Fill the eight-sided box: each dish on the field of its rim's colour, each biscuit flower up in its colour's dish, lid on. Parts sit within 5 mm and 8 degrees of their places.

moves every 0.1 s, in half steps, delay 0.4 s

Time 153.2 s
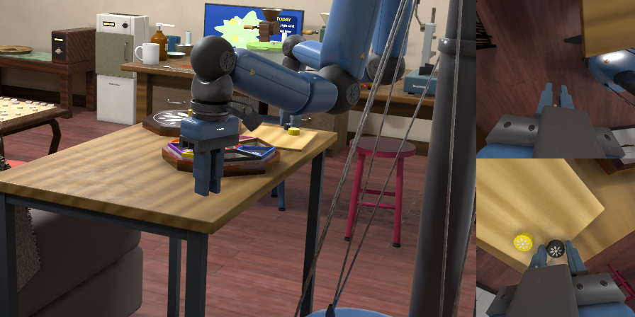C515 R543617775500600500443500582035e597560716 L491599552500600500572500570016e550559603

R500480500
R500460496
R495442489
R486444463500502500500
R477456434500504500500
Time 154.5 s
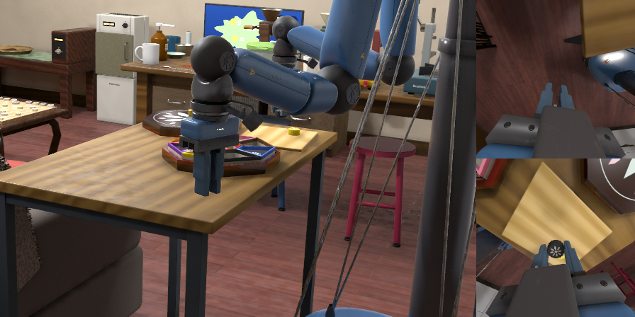C515 R531603741500600501448499585033e604560714 L491599552500600500572500570016e550559603

R454502376498506502500
R454502376498506502500
R454500376498506500500
R454500376498506500500
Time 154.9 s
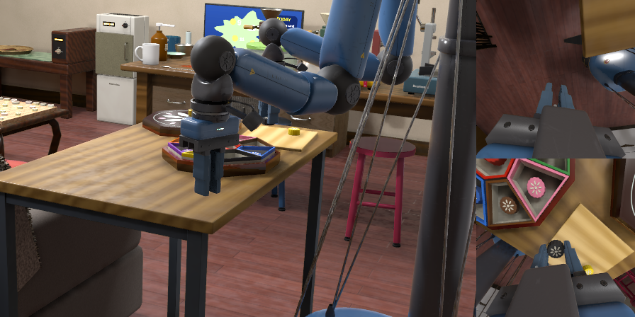C515 R523603718501600501451499587033e599560717 L491599552500600500572500570016e550559603

R454500378498506500500
R455500386
R466500411498504500500
R477500438
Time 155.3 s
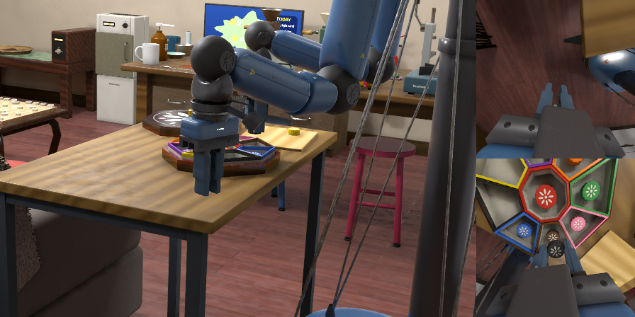C515 R513603691500600501455499590033e585560713 L491599552500600500572500570016e550559603

R486506467
R495514489
R500516500
R500512500
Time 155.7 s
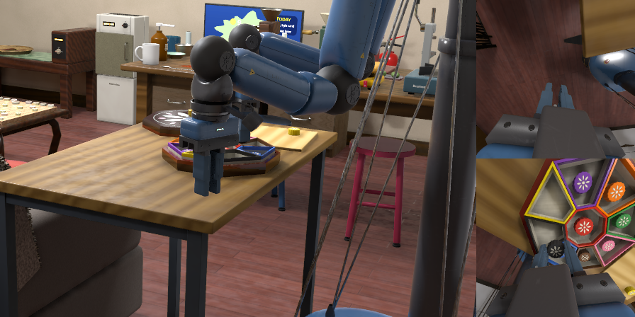C515 R505603669501600501458499591033e574557705 L491599552500600500572500570016e550559603

R500506500
hold
hold
R500506500
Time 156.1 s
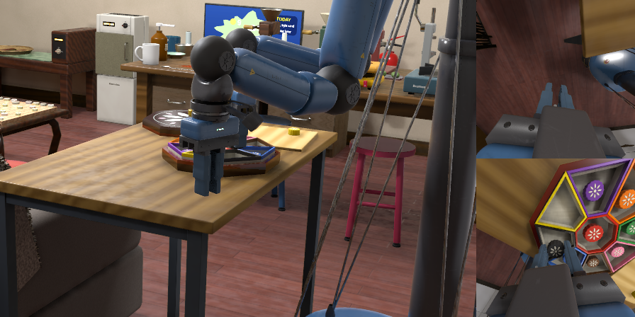C515 R504606666500600500459500591033e573557704 L491599552500600500572500570016e550559603

R500516502
R500528502
R500534500
R500530500
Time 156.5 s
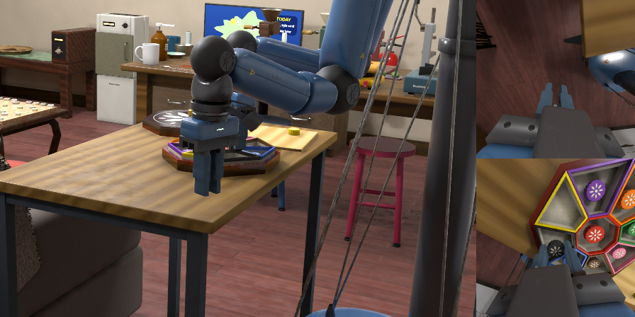C515 R504606666500600500459500591033e573557704 L491599552500600500572500570016e550559603

R502524500
R502516500
R500508500
hold
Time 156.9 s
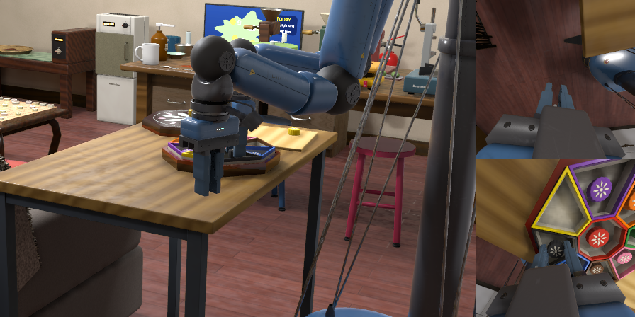C515 R504613667500600500459500591033e574557705 L491599552500600500572500570016e550559603

R500500500
hold
hold
R500500500500500500506
